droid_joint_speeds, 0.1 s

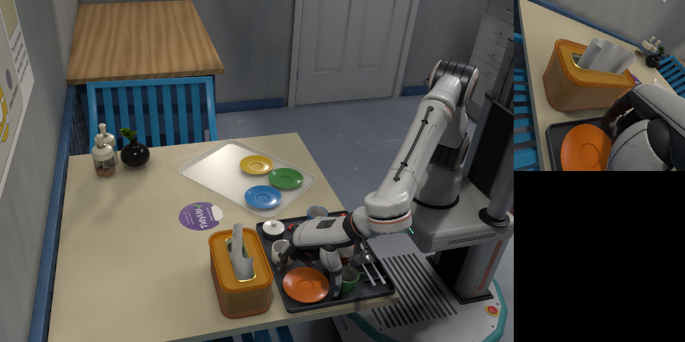R joints -44 29 84 -66 83 81, 611 334 791, 3 -1 -100, 71 -71 3, 80, tips 21 -2 177, 21 136 178, 9 62 105, -14 57 93, -30 55 85. Torso joints 299. Base. Camera 951 1082 1655, -22 -79 -57, -97 25 3

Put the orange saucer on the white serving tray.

[0.01, 0.03, 0.04, 0.01, -0.08, 0.07, 0.41, 0.000, 0.000, 0.000, 0.000, 0.000, 0.000, 0.000, 0.000, 0.000, 0.000, 0.000, 0.000, 0.000, 0.000, 0.000, -0.002, 0.000, 0.000, 0.00]
